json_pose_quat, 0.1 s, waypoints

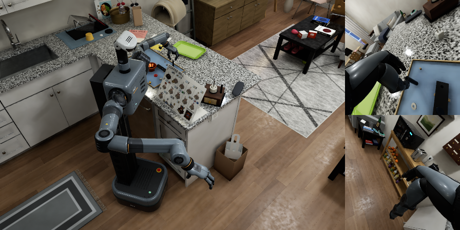R 628 -446 314, 0 0 -100, 100 7 0, 96, tips 16 -13 122, 29 106 123, 6 107 124, -18 107 121. L 84 810 115, 0 0 -100, -97 -24 0, 31, tips 17 -23 123, 26 -71 125, 6 -71 124, -13 -40 67. Base. Camera 739 -1152 1494, -23 66 -71, 95 30 -2
{"right": {"position": [0.628, -0.446, 0.314], "rotation": [0.001, -0.683, -0.730, 0.000], "gripper": 0.096, "thumb": [0.016, -0.013, 0.122], "index": [0.029, 0.106, 0.123], "middle": [0.006, 0.107, 0.124], "ring": [-0.018, 0.107, 0.121]}, "left": {"position": [0.084, 0.810, 0.115], "rotation": [0.000, -0.788, 0.616, -0.001], "gripper": 0.031, "thumb": [0.017, -0.023, 0.123], "index": [0.026, -0.071, 0.125], "middle": [0.006, -0.071, 0.124], "ring": [-0.013, -0.040, 0.067]}, "base": [0.000, 0.000, 0.000]}

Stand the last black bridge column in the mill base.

{"right": {"rotation": [-0.002, -0.681, -0.732, -0.001], "thumb": [0.017, -0.012, 0.122], "index": [0.029, 0.107, 0.123]}, "left": {"position": [0.083, 0.810, 0.089], "rotation": [0.000, -0.784, 0.621, 0.002], "index": [0.025, -0.071, 0.124], "ring": [-0.013, -0.040, 0.066]}, "base": [0.000, 0.000, -0.001]}
